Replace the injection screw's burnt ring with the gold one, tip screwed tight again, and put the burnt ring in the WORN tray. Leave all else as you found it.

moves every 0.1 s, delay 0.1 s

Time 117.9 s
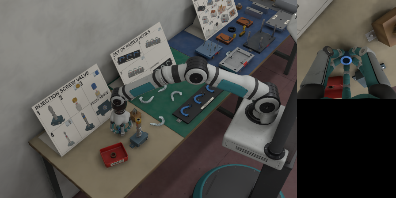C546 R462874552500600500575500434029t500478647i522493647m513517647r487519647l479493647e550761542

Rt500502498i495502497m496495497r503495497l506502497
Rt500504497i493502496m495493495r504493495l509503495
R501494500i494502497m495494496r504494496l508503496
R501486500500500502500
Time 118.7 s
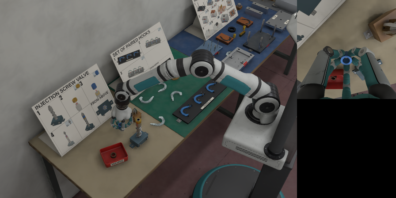C546 R462863552489599501575509435025t500479646i520493646m512516645r488517645l480493646e555751542

R506465498502498517500i491503495m494492495r505492496l511504494
R507464498502498518500t500506497
R510460496502498514500
R514455493502497507500i492502496
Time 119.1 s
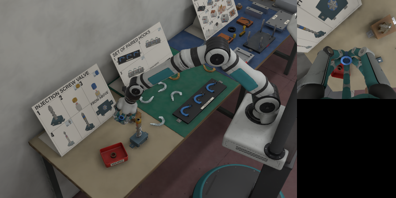C546 R464847551464593504572530437025t500480645i519494645m512516645r488517646l481493646e568733540

R517455491501496499500
R519462490500496490500
R520471489499496484500
R522478487499497482500
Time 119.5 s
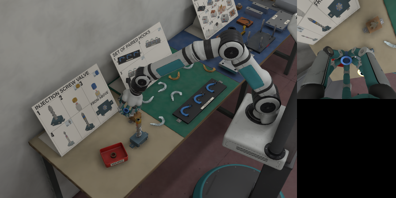C546 R471830547469595503577527442025t500480645i519493645m512516645r488517646l481493646e580723538

R525487485499497482500
R527496484499496483500
R524504486499496485500
R517510491499497490500
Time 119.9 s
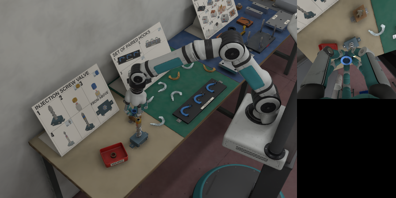C546 R482826540493600501584507446025t500480645i519493645m512516645r488517646l481493646e580722536

R510510496499499494500
hold
hold
R502499500
